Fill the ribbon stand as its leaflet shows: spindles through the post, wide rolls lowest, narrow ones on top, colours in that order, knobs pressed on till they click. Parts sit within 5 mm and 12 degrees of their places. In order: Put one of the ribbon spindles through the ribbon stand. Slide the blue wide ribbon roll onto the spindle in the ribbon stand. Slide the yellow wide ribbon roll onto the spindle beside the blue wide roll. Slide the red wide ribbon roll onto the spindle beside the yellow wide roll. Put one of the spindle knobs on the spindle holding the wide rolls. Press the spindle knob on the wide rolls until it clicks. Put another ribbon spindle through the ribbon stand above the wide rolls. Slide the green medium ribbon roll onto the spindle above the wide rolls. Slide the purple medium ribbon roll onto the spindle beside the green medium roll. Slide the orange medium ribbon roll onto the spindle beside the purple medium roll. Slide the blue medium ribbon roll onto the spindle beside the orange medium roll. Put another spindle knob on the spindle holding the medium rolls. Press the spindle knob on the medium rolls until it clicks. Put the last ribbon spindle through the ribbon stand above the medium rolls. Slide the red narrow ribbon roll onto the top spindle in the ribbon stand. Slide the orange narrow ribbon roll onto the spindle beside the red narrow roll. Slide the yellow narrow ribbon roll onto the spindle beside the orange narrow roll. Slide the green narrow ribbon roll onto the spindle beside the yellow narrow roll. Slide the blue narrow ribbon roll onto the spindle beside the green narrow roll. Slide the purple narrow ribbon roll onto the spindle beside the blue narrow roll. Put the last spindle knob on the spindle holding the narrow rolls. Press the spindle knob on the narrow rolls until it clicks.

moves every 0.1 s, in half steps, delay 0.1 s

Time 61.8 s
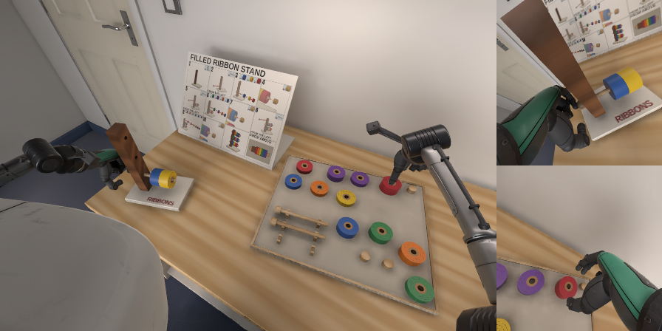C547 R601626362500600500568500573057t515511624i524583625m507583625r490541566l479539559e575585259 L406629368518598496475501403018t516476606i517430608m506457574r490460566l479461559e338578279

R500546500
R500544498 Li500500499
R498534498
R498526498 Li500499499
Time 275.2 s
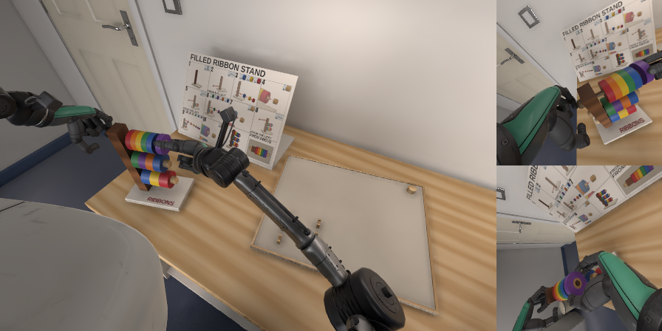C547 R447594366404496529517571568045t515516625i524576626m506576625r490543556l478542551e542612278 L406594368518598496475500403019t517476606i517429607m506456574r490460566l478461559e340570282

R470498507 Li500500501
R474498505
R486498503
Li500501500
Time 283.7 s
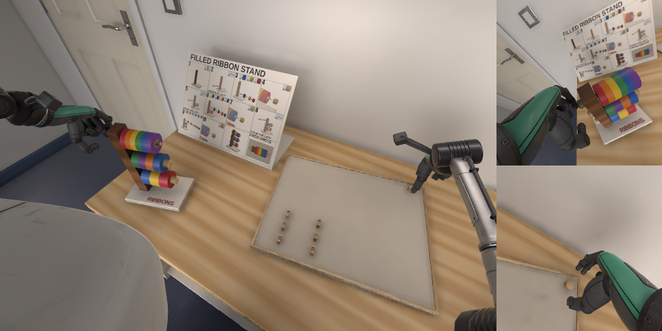C547 R617630358500600500568500574057t515511624i524583626m506583626r490540566l479539559e575586259 L406594368518598496475501403018t517476606i517430607m506456574r490460566l478461559e340571282

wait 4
Li500500499
hold
hold
R494516500500502500500t500507500i500495500m500494500
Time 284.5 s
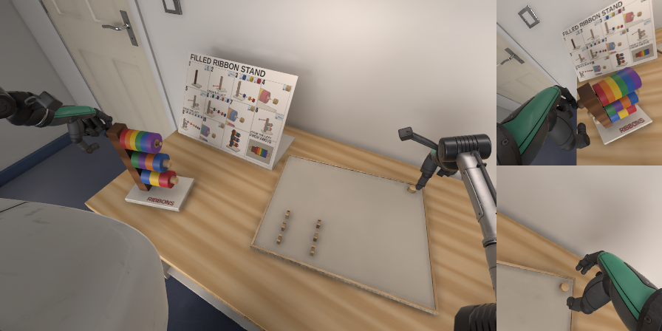C547 R618628359500600500568500574057t515511624i524583626m506583626r490540566l479539559e575585260 L406594368518598496475500403018t517476606i517430607m506456574r490460566l478461559e340571282

R490532502i500489500m500489500
R490544504t500506500i500489500m500495500
R496544502t500504500i500495500m500494500
R500538500t500504500i500498500
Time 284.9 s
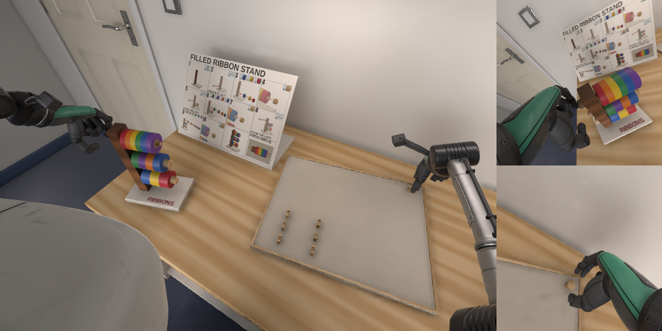C547 R617636359500600500568500573040t515519625i524572626m506574626r490540566l479539559e575588260 L406594368518598496475500403018t517476606i517430607m506456574r490460566l478461559e340571282

R500526500t500504500
R500512500t501504499i500497499m500498499
Rt500501500i500499500m500500499
Rm500501500
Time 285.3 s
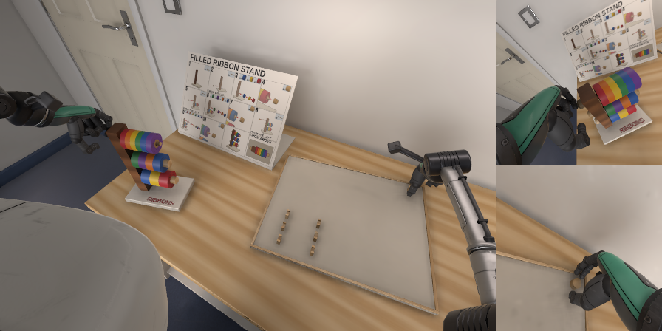C547 R617639359500600500568500573033t515523624i524570625m506570625r490540566l479539559e574589260 L406594368518598496475500403018t517476606i517430607m506456574r490460566l478461559e340571282

Ri500501500
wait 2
Rt500503500i500498500m500497500
Rt500506500i500496500m500495500 Li500500501
Rm500495500
Rt500505500i500496500m500495500
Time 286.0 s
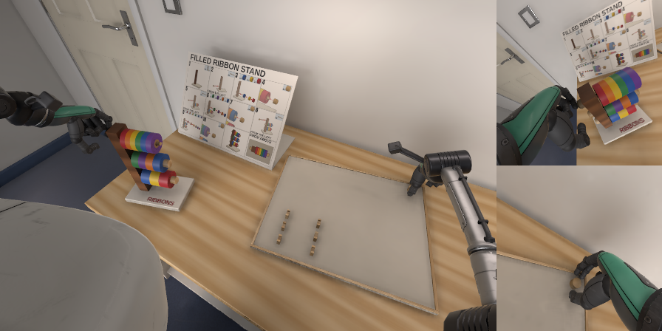C547 R617639359500600500568500573027t515526625i524568625m506568625r490540566l479539559e574589260 L406594368518598496475500403019t517476606i517430608m506456574r490460566l478461559e340571282

Rt500505500i500496500m500495500
Rt500504500i500496500m500495500
Rt500504500i500496500m500495500 Li500499499
Rt500500499i500496500m500499500
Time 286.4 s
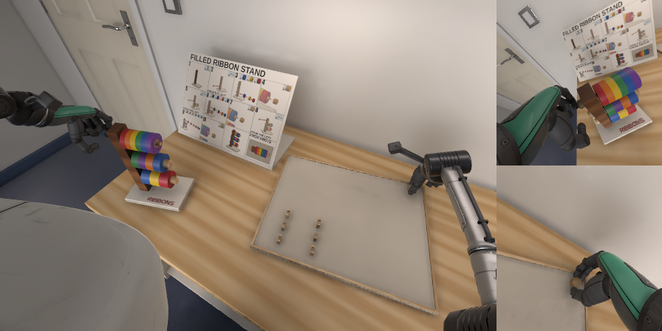C547 R617639359500600500568500573018t515530625i524564625m506563626r490540566l479539559e574589260 L406594368518598496475500403019t517476606i517430608m506456574r490460566l478461559e340571282

Rt500502499i499500500m500499499
Rt501511497i499497499m500495498r500500499l500500499
Rt502518495i499494498m500492497r500500497l500500497
Rl501500497 Li500501500
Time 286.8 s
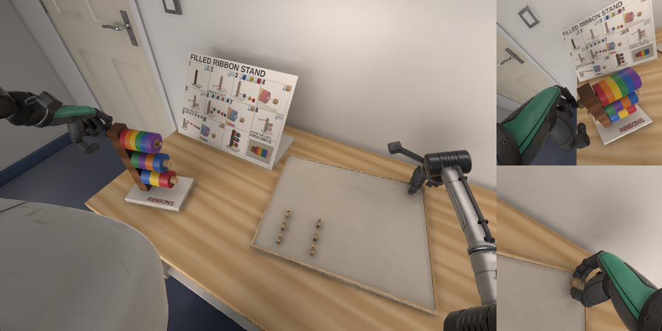C547 R617639359500600500568500573016t515532624i523563625m506561625r490540565l479539559e574589260 L406594368518598496475500403019t517476606i517429607m506456574r490460566l478461559e340571282

R500496500t501515496i499493498r500500497
R500476500502500502500i499492497r500500497l501501498
R498452500502502504500t501515495m499492496l500500498
R486426499502502510500r500500497l500500498 Li500500501
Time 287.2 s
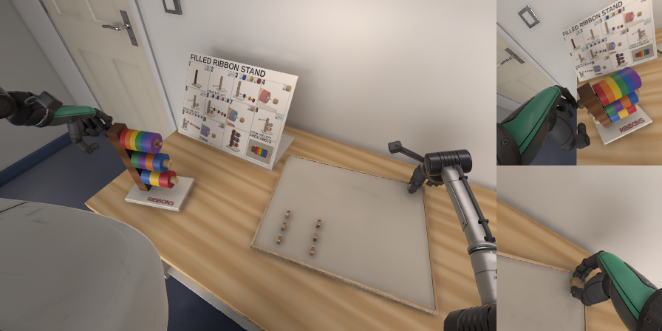C547 R617636359499600501568500573014t515533624i524563625m506561625r490540561l479540555e575588260 L406594368518598496475500403019t517476606i517430607m506456574r490460566l478461559e340571282

R466416500501502516500t501516495l500500498e506468498
R434432499501504522500t501517494i498491497r500501497l500501498e508476492
R408456500503504528500t501519493i498489497m500492497l500501498e509490488
R390476501502504532500t501520493e507504488
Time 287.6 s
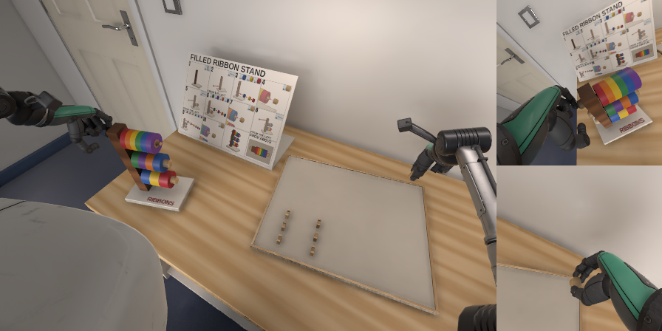C547 R610623359490599502569506572013t516533624i524563625m506560624r490540559l479540553e576584259 L406594368518598496475501403019t517476606i517429608m506456574r490460566l478461559e340570282

R388478503502504534500r499501499l500501499e502506492 Li500501499
R386480501502504534500i498488496l500501499e502506494
R386480501502504534500e500506496
R386480501502504534500m500491496r500501499
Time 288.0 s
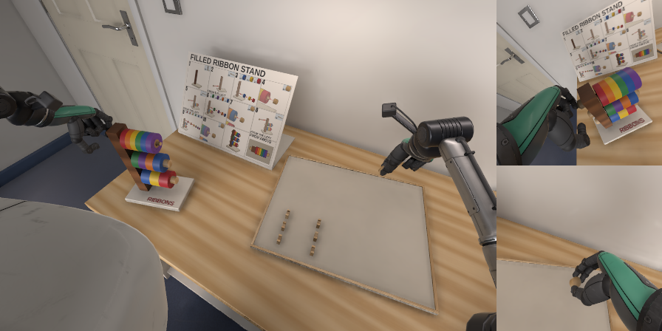C547 R584618360466594505568521570013t515534624i525563625m506560625r490541557l478542551e577585256 L406594368518598496475500403018t517476606i517430607m506456574r490460566l478461559e340570282

R386480503502504534500
R386482501502504532500
R386480501502504532500 Li500499500
R388480501502504534500
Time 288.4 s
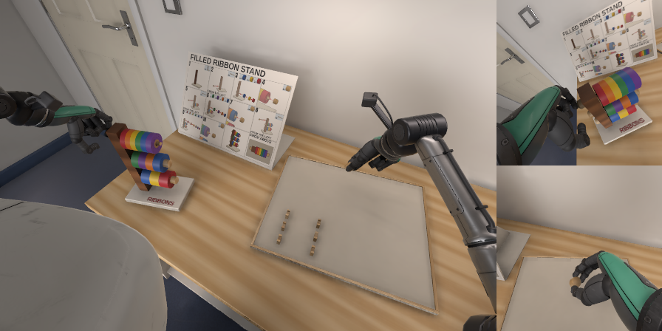C547 R561613360447584509565534568013t515534624i525563625m506560625r490542556l478542551e576588257 L406594368518598496475500403018t517476606i517430607m506456574r490460566l478461559e340570282

R386480501502504534500e494510508
R386480501502504532500
R388478501504504532500
R388480501504504532500
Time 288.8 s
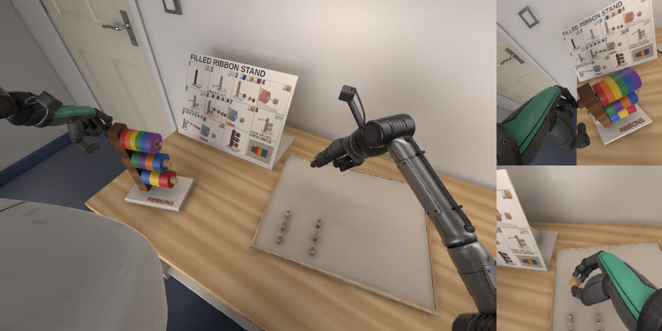C547 R537609361430571512558546567013t515534624i525563625m506560625r490542556l478542551e574590259 L406594368518598496475500403019t517476606i517429607m506456574r490460566l478461559e340570282

R386480501502504534500
R386480501502504532500
R386480501504504532500e481520519
R386482501504504532500
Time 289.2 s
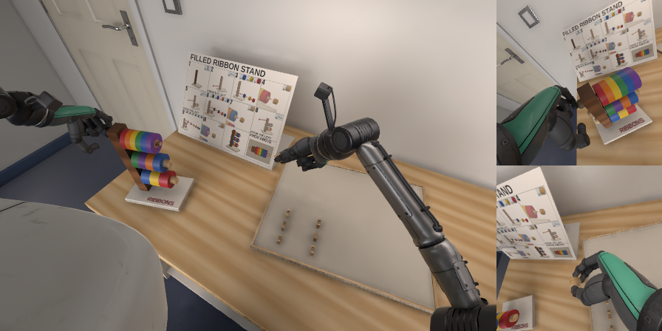C547 R514604362417553516549556566013t515534624i525563625m506560625r490542556l478542551e571595263 L406594368518598496475500403019t517476606i517429607m506456574r490460566l478461559e340570282

R386480501502504532500 Li500500501
R386478501502504532500
R386480499504504532500
R386480499504504532500
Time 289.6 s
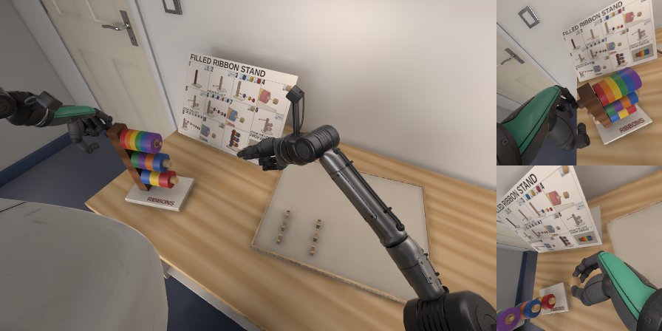C547 R490600362408533520538565566013t515534624i525563625m506560625r490542556l478542551e564600268 L406594368518598496475500403019t517476606i517429608m506456574r490460566l478461559e340570282

R386480499504504532500e457528528
R392480501505504530500i497488496m500492497r500501500e455526528
R400484499503504528500e453526526 Li500501499
R414486500503504524500e453526522
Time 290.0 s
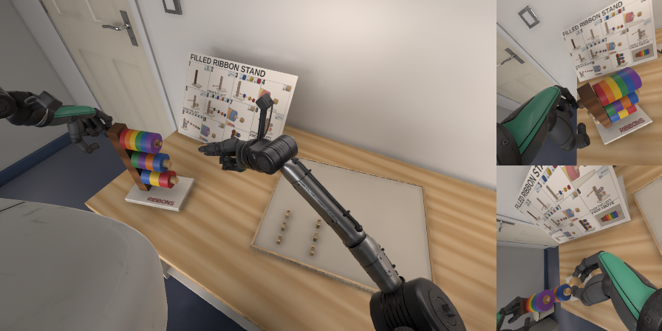C547 R468595363404513523525569567013t515534624i524563625m506560625r490543556l478542551e555606274 L406594368518598496475500403019t517476606i517429608m506456574r490460566l478461559e340570282

R428488501501502520500e459520518
R448492501501502512500
R464496504502502508500
R482498503
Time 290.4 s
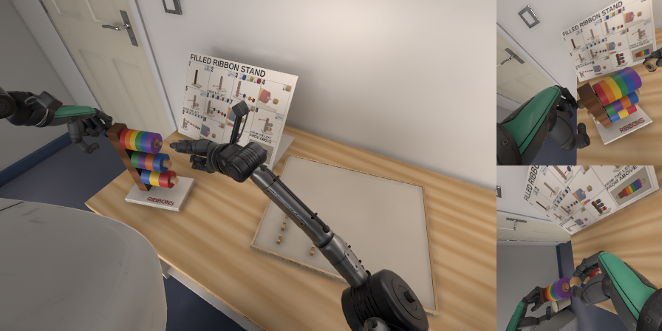C547 R454593363403501525518571568013t515534624i524563625m506560625r490543556l478542551e548609277 L406594368518598496475500403018t517476606i517430607m506456574r490460566l478461559e340570282

R494500502
hold
hold
hold
R494500498500502502500 Li500499500
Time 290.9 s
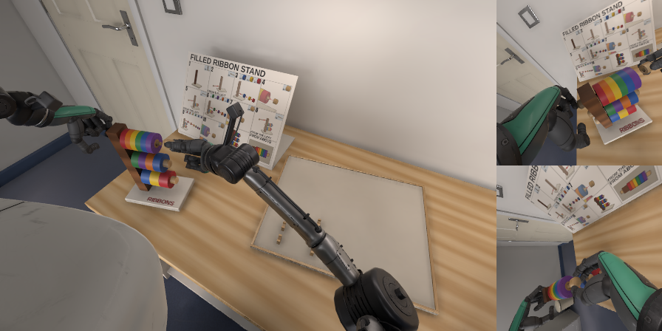C547 R452593364403500525518571568013t515534624i524563625m506560625r490543556l478542551e547609277 L406594368518598496475500403018t517476606i517430607m506456574r490460566l478461559e340570282

R488502497500504504500
R484502497
R486502499502502502500
hold
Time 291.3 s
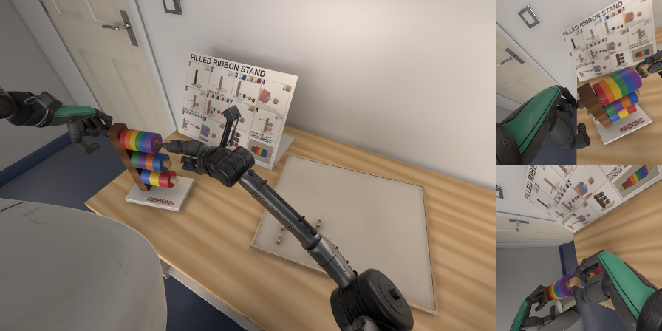C547 R450593364404498527518571568013t515534624i524563625m506560625r490543556l478542551e545611277 L406594368518598496475500403019t517476606i517429607m506456574r490460566l478461559e340570282

R496500500
hold
R500500500 Li500501500
hold
Rt501519493i498487495
Li500500501
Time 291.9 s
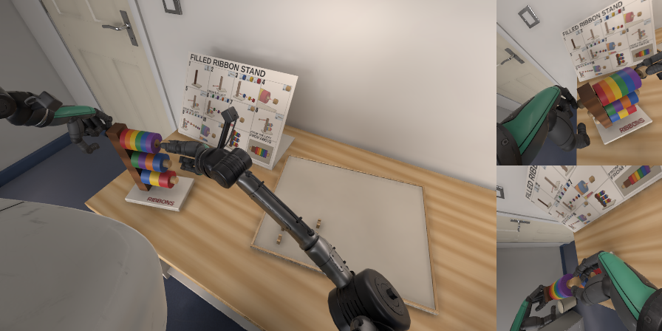C547 R449594364404497527518571568013t515534624i524563625m506560625r490543556l478542551e545611277 L406594368518598496475500403019t517476606i517430607m506456574r490460566l478461559e340570282

hold
hold
R498498500
R496498502
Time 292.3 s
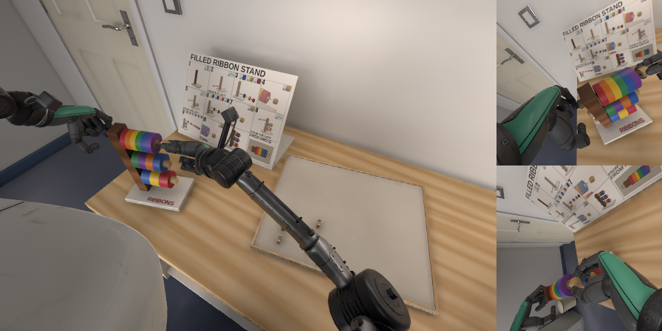C547 R449594364404497528518571568013t515533624i524562625m506560625r490543556l478542551e545611277 L406594368518598496475500403019t517476606i517430608m506456574r490460566l478461559e340570282

R494498502 Li500500499
R494500502
R494498502
R492498502
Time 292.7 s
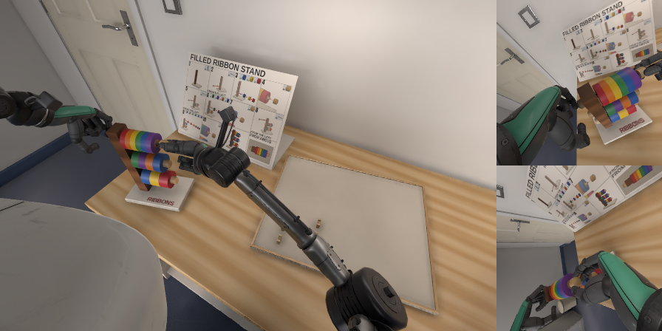C547 R448594364404497527518571568013t515533624i524562625m506560625r490543556l478542551e544611278 L406594368518598496475500403019t517476606i517430607m506456574r490460566l478461559e340570282

R492498502
R492500502
hold
R498498500
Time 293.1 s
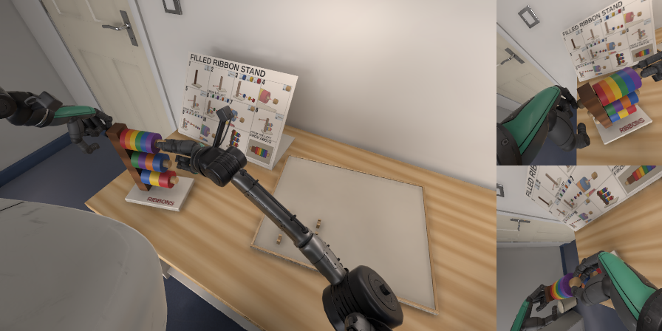C547 R447594365404497527517571568013t514533624i524562625m506560625r490543556l478542551e542611279 L406594368518598496475500403019t517476606i517429607m506456574r490460566l478461559e340570282

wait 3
Rt501510497i498493498m500496499
Rt501500500i500499500m500499500
Rt500499500i500501500m500501500
Rt500499500i500502500m500502500
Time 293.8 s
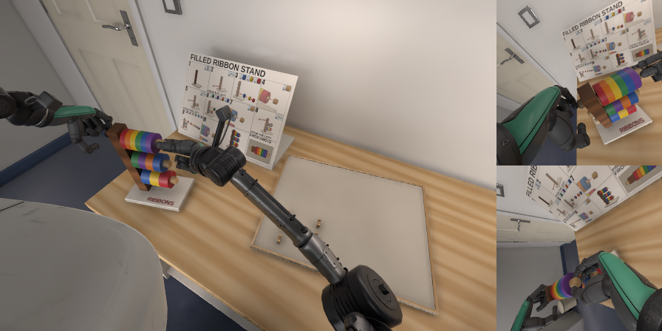C547 R447594365404497527518571568015t515532624i524563625m506561625r490543556l478542551e542611279 L406594368518598496475500403019t517476606i517429607m506456574r490460566l478461559e340570282

Rt500499500i500502500m500503500
Rt500498500i500502500m500503500
Rt500493500i500506500m500507500r500499502l500499503
Rr500498506
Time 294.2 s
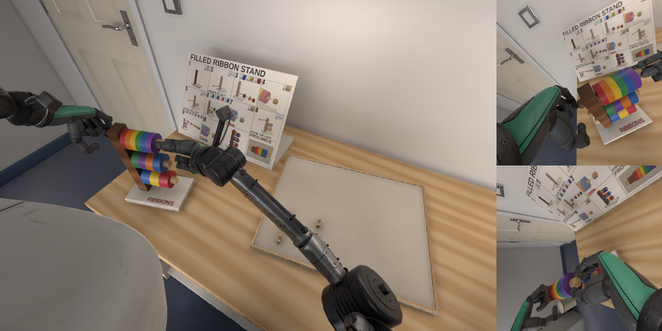C547 R447593365404497527518571568020t515530624i524566625m506564625r490543556l478542551e542611279 L406594368518598496475500403019t517476606i517429607m506456574r490460566l478461559e340570282

Ri500502500r500499505l501498506 Li500500501
Rm501501500l500499503
Rr500500502l500500503
Rr500500502l500500502
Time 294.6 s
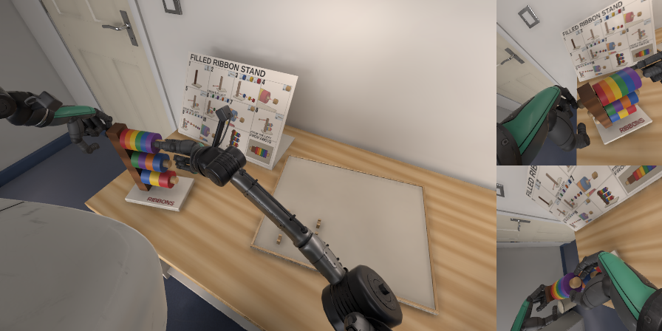C547 R447593365404497527518571568031t515524624i524570625m506570626r490541562l478540556e542611279 L406594368518598496475500403019t517476606i517429608m506456574r490460566l478461559e340570282

R508500498r500500502
R524500497498498498500r500500502 Li500500499
R531494489498496496500l501500501
R523482481498496496500r500499501
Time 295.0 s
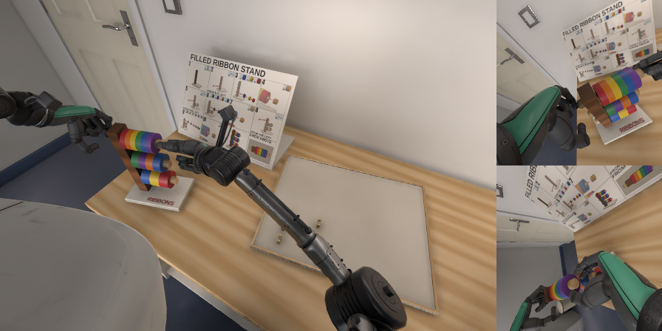C547 R450593364404499526518572567031t515524624i524569625m507570626r490541565l478540559e545610278 L406594368518598496475500403019t517476606i517429608m506456574r490460566l478461559e340570282

R505476478r500499501
R491480484r500499501l500499501e504488506
R484488491
R488496497
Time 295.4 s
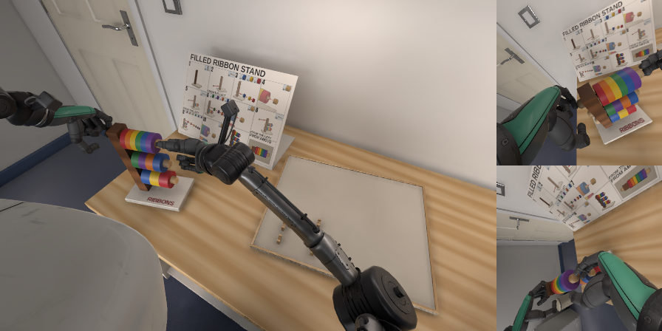C547 R450590361403500526518572567031t515524624i524569625m507570626r490540566l479539560e546609278 L406594368518598496475500403019t517476606i517429607m506456574r490460566l478461559e340570282

R492498502
R492496502 L504498498
R492492500
R490492500i499501500 L506500498
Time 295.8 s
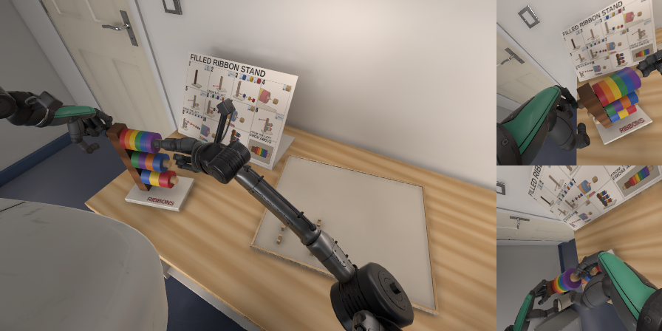C547 R448589361403500526518572567031t515524624i524569625m507569625r490540566l479539560e545608279 L406594368518598496475500403019t517476606i517429607m506456574r490460566l478461559e340570282

R488492499 L508500496i500501500
R486496499 L510498496
R484496499 L512498497
R482498497m500502501 L514498497
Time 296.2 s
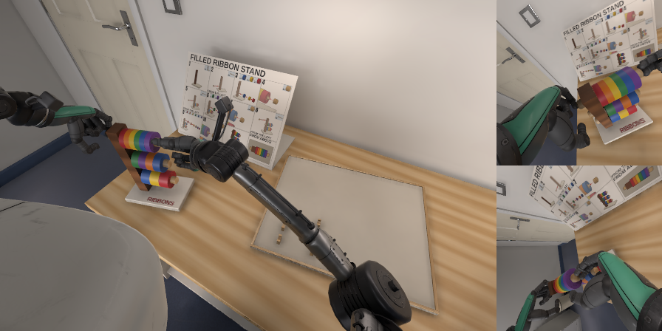C547 R448589361404501526519572567030t515524624i523569625m506568625r490540566l479539560e545608280 L406594368518598496476500403019t517476606i517429608m506456574r490460566l478461559e340570282

R482496497
Ri501502501
R486498497m500503502
R492500498i501503502 L510500496
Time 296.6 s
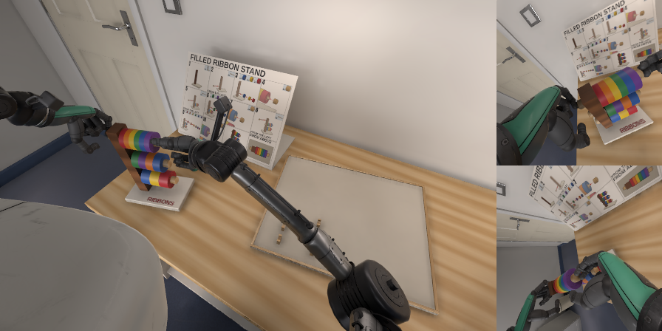C547 R448588361404501527520572567030t515524624i523568625m506568624r490540566l479539560e544608280 L406594368518598496477500403019t517476606i517429608m506456574r490460566l478461559e340570282

R498500498m500504502 L506500496
R504500498i501503501 L502498498
R510504498 L500498500i500501500
R518508501 L498500500
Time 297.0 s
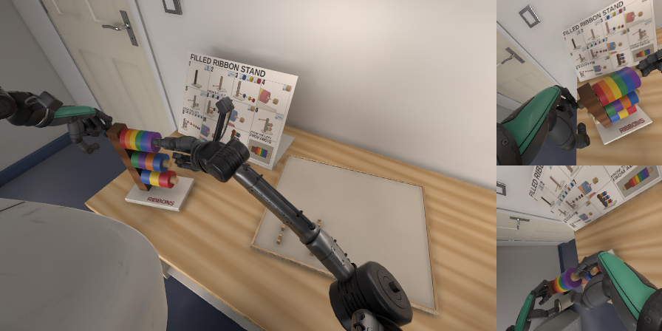C547 R449589361403501526519572567033t515524624i524572626m506572626r490540566l479539560e545608279 L406594368518598496476500403018t517476606i517430608m506456574r490460566l478461559e340571282

R520516507i499499499m500499499 L498500500
R513522517i499498499m500498499
R497522522m500498499
R479514519 Li500499500
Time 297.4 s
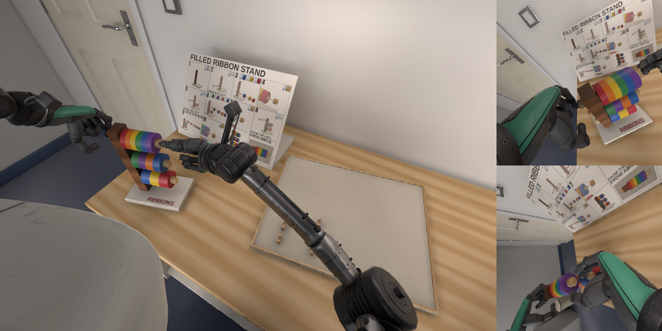C547 R452592363403500525518572567032t515524624i524570625m506571626r490540566l479539560e547609278 L406594368518598496475500403018t517476606i517430608m506456574r490460566l478461559e340571282

R469506513
R472500509
R480498505
R492498502500500500500
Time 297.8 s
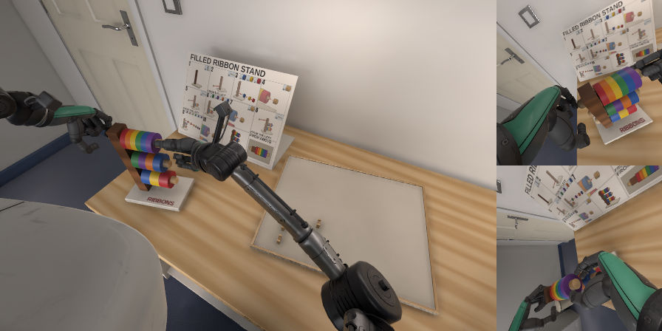C547 R446594366403500525518572567032t515524624i523570625m506570625r490540566l479539560e541610280 L405594368518598496475500403019t517476606i517429608m506456574r490460566l478461559e340571282

hold
hold
hold
Rt500505500i500496500m500495500
hold
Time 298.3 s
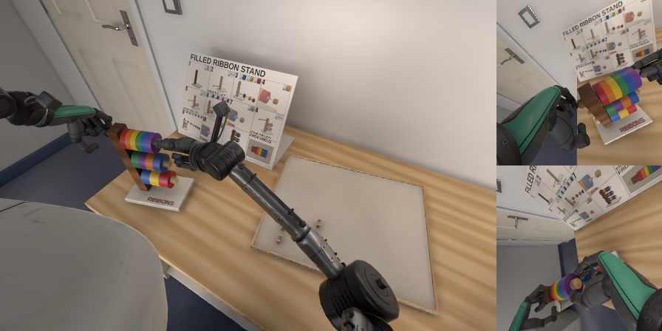C547 R446593366403500525518572567032t515524624i523570625m506570625r490540566l479539560e541610281 L405594368518598496475500403019t517476606i517429608m506456574r490460566l478461559e340571282

Rt500505500i500496500m500495500
Rt500504500i500495500m500495500
Rt500504500m500495500
Rt500502500i500495500m500495500
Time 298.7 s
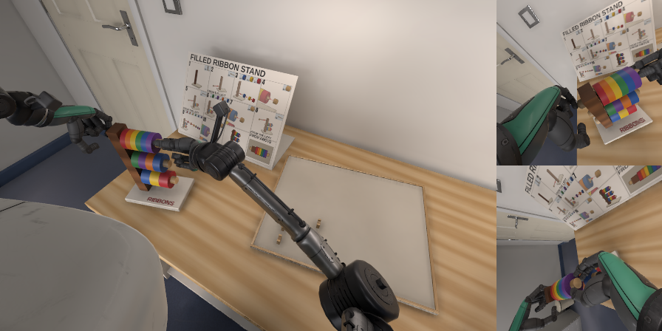C547 R446593366403500525517572567019t515530625i523564625m506563625r490540566l479539560e541610281 L405594368518598496475500403019t517476606i517429608m506456574r490460566l478461559e340571282

Rt500499500i500495500m500500499
Ri500495500
Rt501508498i500499499m500497499l500500499
Rt501514496i499498498m500494498r500500497l501500497
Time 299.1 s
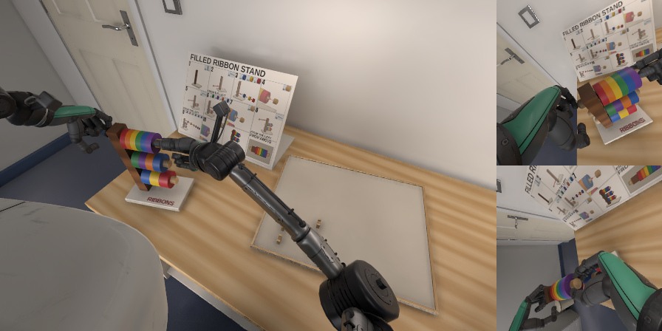C547 R446594366403500525518572567018t515528625i524559626m506562625r490540566l479539560e541610281 L405594368518598496475500403019t517476606i517429608m506456574r490460566l478461559e340571282

Rt501510498i499499499m500495499
R504500498t501510498i499497499r500500497l501501497
R506500498t501511497i499496499m499494498r500500497l501501497
R506500498i499495499m499493498r500500497
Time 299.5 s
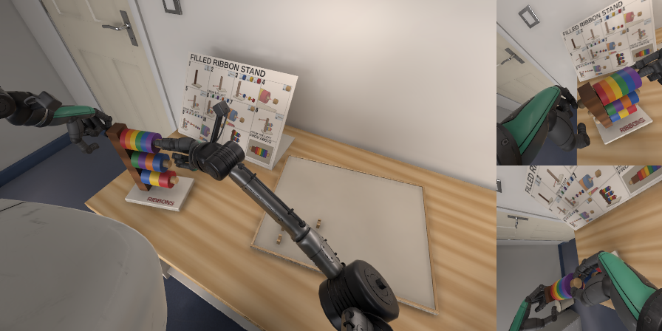C547 R446593366403500525517572567016t515531625i523561625m506562625r490540563l479539556e542610280 L405594368518598496475500403019t517476606i517429608m506456574r490460566l478461559e340571282

R506500498t501513496i499494498m500492497r500500497l500500498
Rt501514496i499493498r500500497l500500498
Rt501516495m500491496l500500498
Rr500501498l500501498
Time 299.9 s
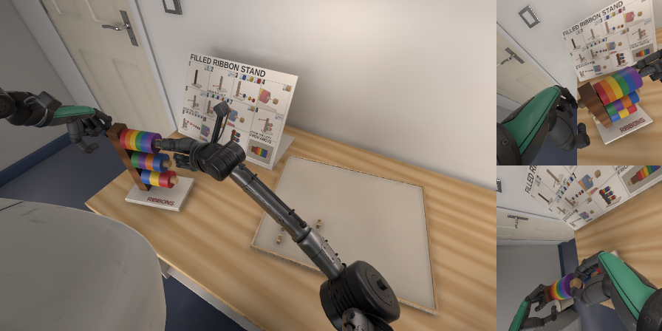C547 R446593366403500525517572567015t515531624i523561625m507561626r490540559l479540553e542610280 L405594368518598496475500403019t517476606i517429608m506456574r490460566l478461559e340571282

hold
Rt501512496i499495498m500494497 Lt500503500i500498500
Rt500504499i500498499m500498499 Lt499509501i499492500
Rt500499500i500501500m500501500r500499501l500499501 Lt499509502i499492501
Rt500499500i500501500m500501500
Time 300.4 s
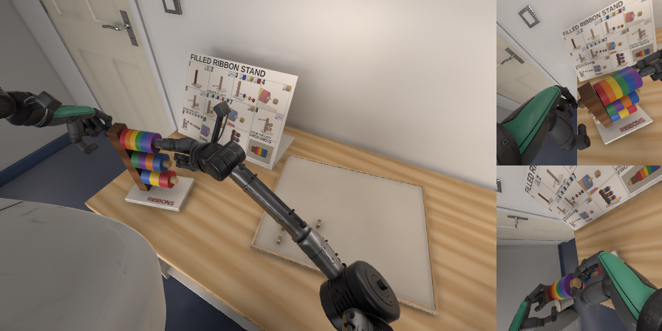C547 R446593366403500525517572567016t515530625i524561625m507562626r491541557l479541552e542610280 L405594368518598496475500403027t516482607i516424608m506456574r490460566l478461559e340571282

Rt500499500i500502500m500502500
Rt500498500i500503500m500502500
Rt500495500i500506500m500506500r500500501l500500501
Rt500490500i500511500m500511500r500500503l501499502
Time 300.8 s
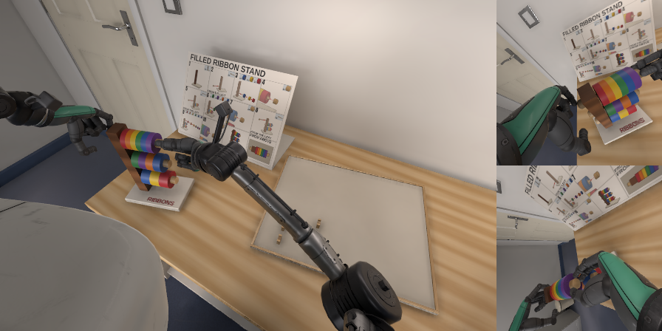C547 R447593366403500525518572567020t515528625i524563625m507564626r491540558l478540553e542610280 L406594368518598496475500403032t516486608i516421609m506456574r490460566l478461559e340571282

Rt500486500i500514500m500514500r500500503l501499505
Rt500487500i500514500m500514500l500500504
Rr500500502
Rr500500502l500500502
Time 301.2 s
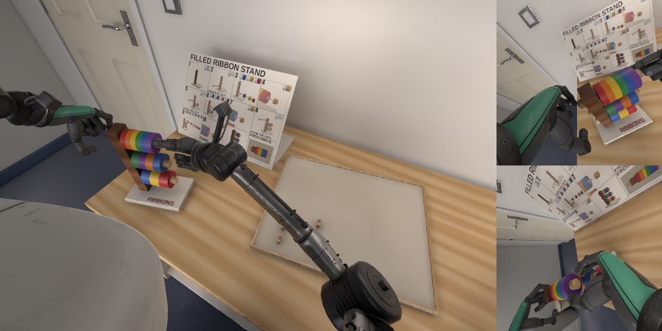C547 R447594366403500525517572567053t515513625i524581625m507581626r491540562l479539557e542610280 L405594368518598496475500403032t516486608i516421609m506456574r490460566l478461559e340571282

hold
Rr500500502l500500502
hold
Rr499500502
Rr499501501 L498498500
Rr500501501 L486496503
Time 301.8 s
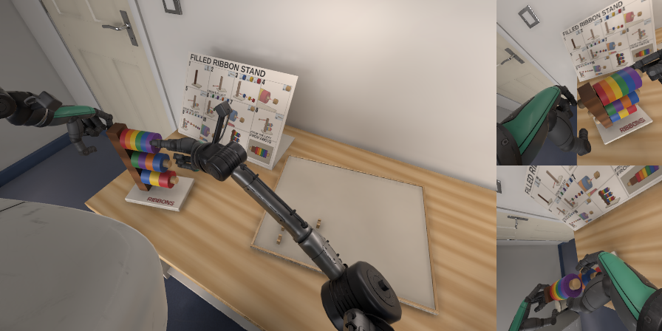C547 R447594366403500525518572567057t515511625i524583625m507583626r490540565l478539560e542610280 L405594368518598496475500403032t516486608i516421609m506456574r490460566l478461559e340571282

R504498498 L476490505
R516498495e516494493 L480468505
R532500492e529496485 L496442502
R553496487e541496476 L510422500
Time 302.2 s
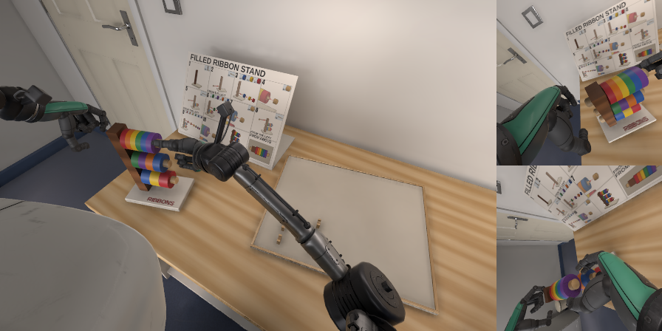C547 R449593365403500525518572567057t515511625i524583625m507583626r490540566l478539560e545609279 L402588369518598496475501403032t516486608i516421609m506456574r490460566l478461559e340569283

R569494481 L516420499
R575484482 L514428499
R571478481 L512440497
R561474483 L510454498
